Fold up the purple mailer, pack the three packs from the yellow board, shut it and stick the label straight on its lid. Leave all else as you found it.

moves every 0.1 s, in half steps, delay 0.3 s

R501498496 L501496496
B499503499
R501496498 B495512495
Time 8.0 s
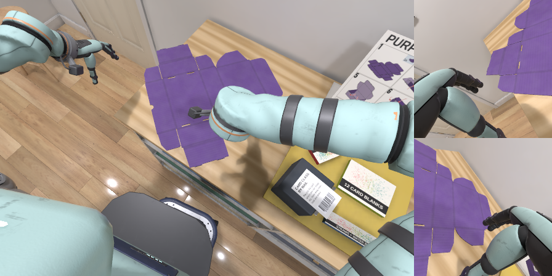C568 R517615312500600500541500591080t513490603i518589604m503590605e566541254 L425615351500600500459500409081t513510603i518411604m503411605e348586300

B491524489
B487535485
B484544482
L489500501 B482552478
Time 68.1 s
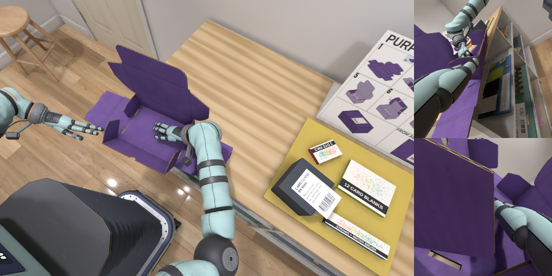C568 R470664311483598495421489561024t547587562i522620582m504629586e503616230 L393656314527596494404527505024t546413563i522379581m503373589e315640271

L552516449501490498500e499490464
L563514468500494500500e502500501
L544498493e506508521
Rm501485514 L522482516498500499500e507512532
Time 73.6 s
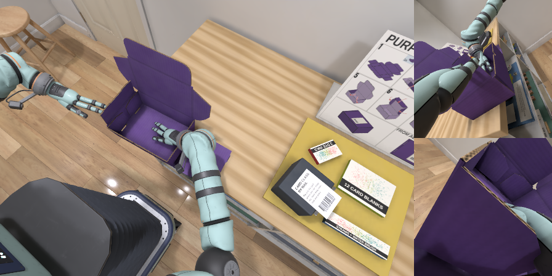C568 R468665311488599505426488566025t547587562i522620582m502630584e504619224 L407639328526596493407527524026t546413563i522379581m504370585e314628307

Ri501500499 L517522499511502533500m499501501
Rm504479518 L506522500512500533500
L497522501510498535500m499502503
Rm504478518 L497510503505498516500
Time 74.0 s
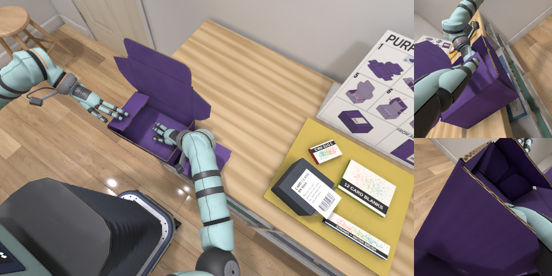C568 R469665311488599505426488566025t547587562i522620582m502630584e504619224 L417643328506600497405506530026t546413563i522379581m504369583e327624320

Ri500500501 L500488500497500491500m499503504e494512487
L499478497491500474500m498502503e479522472
R500514494m504477519 L496476501491500470500e470522468
L483480507491500470500m499502502
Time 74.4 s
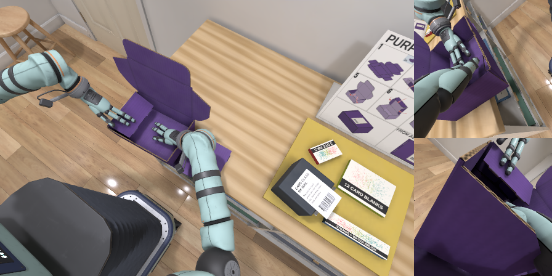C568 R469665311488599505426488566025t547587562i523620581m503630584e504619224 L416647328486599504406485530027t546413563i523379581m504368582e332619326

L469486513491500470500m500502503
L459490516489500467500
Rm505477519 L454492519489500467500
L450498524491500470500
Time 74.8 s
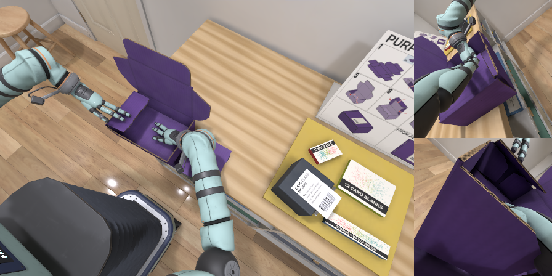C568 R469665311488599505426488566025t547587562i523620582m503630585e504619224 L415642329507600497405507530026t546413563i523379581m503370585e326624319

Rm505476519 L451504529491498470500m501501500
L451508529491498470500e482522452
Rm505476519 L451508529491500470500m501500499
L464506522495500477500m501499499
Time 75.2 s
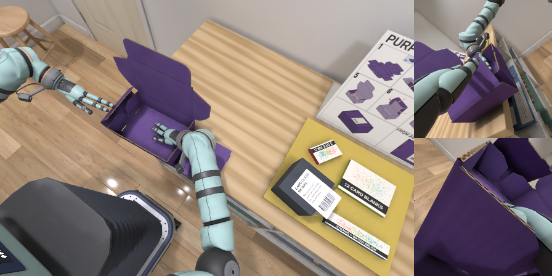C568 R469665311488599505426488567025t547587562i523620582m503630585e504619224 L406641333530595489410532529025t546413563i523379581m503372587e315627308

Lm500499499
hold
Rm505475519 L501498498500500500500
hold
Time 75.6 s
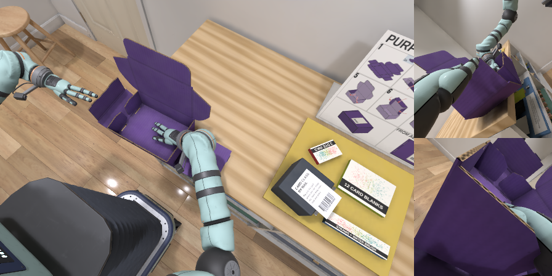C568 R468665311488599505426488567024t547587562i523620582m503629585e504619224 L397643339550585484419553526025t546413563i523379581m504372586e312630300

hold
Lt505502501i499501501
Lt521519508i498503503m500502502
Lt524548523i497507506m500505503
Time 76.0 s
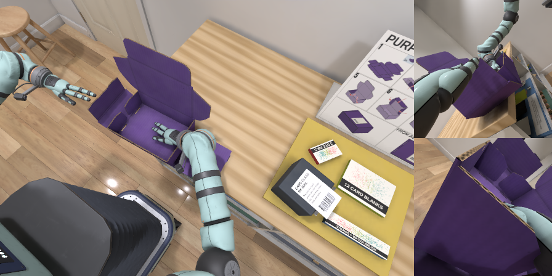C568 R468665311488599505426488567024t547587562i523620582m503629585e504619224 L396643339551585484419553525025t546413563i523379581m503372586e312631300

Lt506576532i496509507m500514505
Rm505475519 Lt468590526m500515503
Lt445579508i498504503m500509501
Lt454549496m500505500
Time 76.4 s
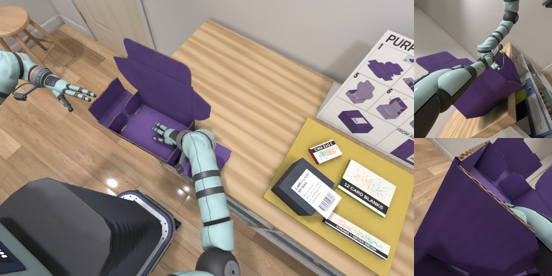C568 R468665311488599505426487567024t547587562i523620582m503629585e504619224 L397643339551585484419553525046t568438576i520384585m503375588e312631300

Lt472525490m500502500
Lt489510493
Lt496505496
hold
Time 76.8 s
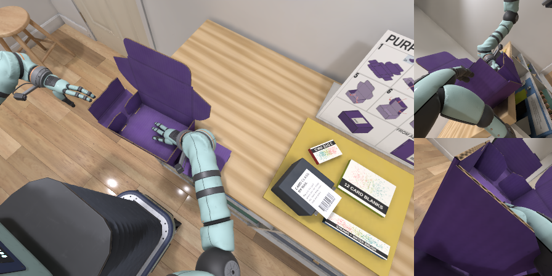C568 R468665311488599505426487567024t547587562i523620582m503629585e504619224 L397643339551585484419553526081t520525594i518389589m504388591e312631300

L513498506t499497502i500505503m500504503
R502518494491496495500 L546500527499498496500t499491507i500510508m500510508
R502518494493496496500 L573502536497498491500t499488509i500512509m500512509
L577498508493500483500i500511508m500512508
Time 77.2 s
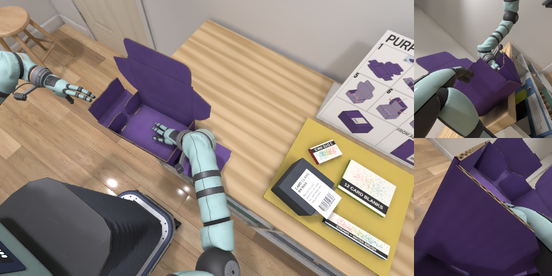C568 R468665311488599505426487567024t547587562i523620582m503629585e504619224 L397643339551585484419553525081t514531589i518390590m504389591e312631300

Rm505475519 L570494478493500477500t500494504i500512508m500513507
R501518492 L559494466494498479500t500496502i500512506m500512505
L552496468497498484500t500496502i500513505m500512503
L546498473t500495503i500515503m500510502
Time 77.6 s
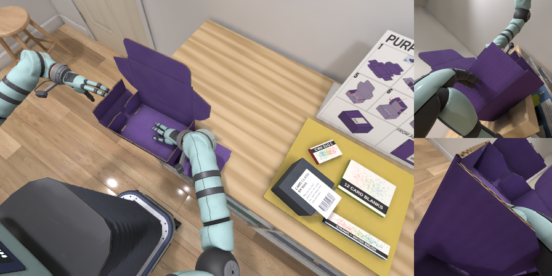C568 R468665311487599506426487566024t547587562i523620582m504629586e504619224 L411643343559578480425562523081t513521598i518402599m504402601e323634305

L541498475503502505500t500493504i500511501m500507501e528508496
Rm505476519 L540496479507506519500t500493503m500506500
L539496483508506528500t500490503i500502499m500505500
L536498484511504533500t500488502i501503500m500505500
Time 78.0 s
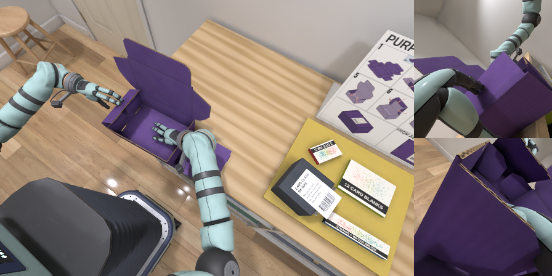C568 R468665311487599505426487566024t547587562i523620582m504629586e504619224 L423642336566572479431569521081t513515601i517418606m504416605e331639300

L530498484511502531500t500489501i500504500m500505500
Rm505476518 L520498490511506525500t500487500i500505500m500505500
L513498494508510519500t500496500i500505500m500505500
L512500495507510517500t500496500m500504500
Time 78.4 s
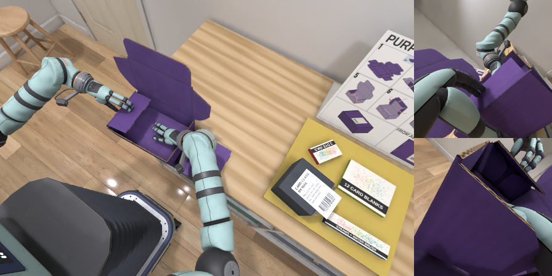C568 R469665311487599506426487566024t547587562i523620582m504629586e504619224 L430642333548586483419551528068t513503605i518423605m504422605e335636307

L513502494507510519500t500496500i500504500m500505500
L510506495509506526500m500504500
L508508496512504529500t500496500i500505500m500505501
L503508497513506525500t500496500m500499501
